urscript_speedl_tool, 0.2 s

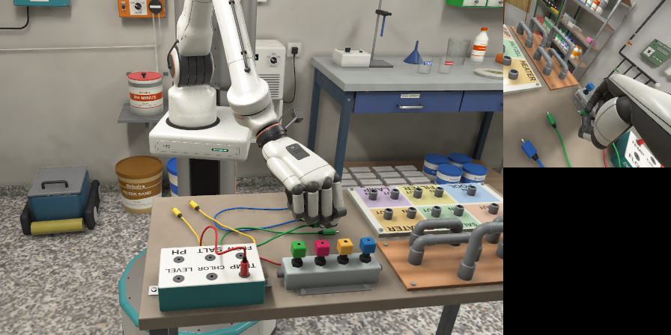R 150 487 739, 17 98 -14, 62 -22 -75, 0, tips 25 51 155, 26 78 157, 9 62 98, -14 58 87, -31 57 79. Base. Camera 547, 1 43 90, 100 -3 0

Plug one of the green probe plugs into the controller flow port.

speedl(in_tool([-0.084, -0.010, -0.044, -0.17, -0.58, -0.35]), a=5)
rq_move(255)
set_thumb([0.000, 0.006, -0.003])
set_index([0.004, -0.011, -0.008])
set_middle([0.000, 0.005, -0.020])
set_ring([0.001, 0.005, -0.013])
set_little([0.003, 0.000, -0.014])
set_base([0.000, 0.000, 0.00])
